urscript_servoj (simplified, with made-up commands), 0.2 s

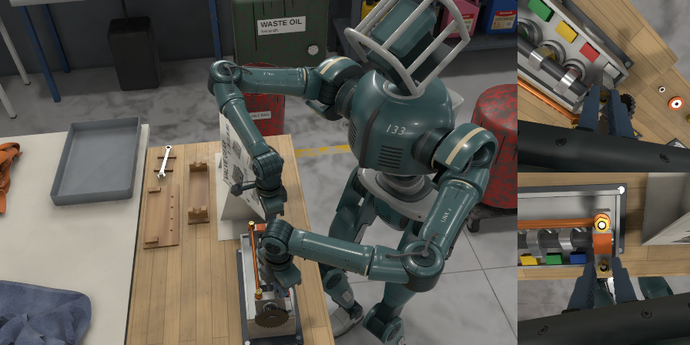R joints 106 33 -112 115 -83 73 101, 389 -108 180, 0 0 -100, -39 -92 0, 21. L joints 83 22 -83 81 -96 93 -127, 512 78 177, -2 -1 -100, 9 100 -1, 12. Torso joints 433. Base. Camera 968 645 1257, -43 -59 -68, -78 63 -5
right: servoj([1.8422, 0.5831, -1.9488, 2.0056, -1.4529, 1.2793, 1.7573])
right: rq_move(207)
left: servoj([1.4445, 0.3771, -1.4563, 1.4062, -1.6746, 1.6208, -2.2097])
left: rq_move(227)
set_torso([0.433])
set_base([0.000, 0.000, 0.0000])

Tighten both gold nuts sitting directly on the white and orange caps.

right: servoj([1.8173, 0.5898, -1.9231, 2.0035, -1.4707, 1.2990, 1.2709])
left: servoj([1.4560, 0.3772, -1.4696, 1.3964, -1.6720, 1.6025, -2.6750])
left: rq_move(255)
set_base([0.000, 0.000, -0.0004])
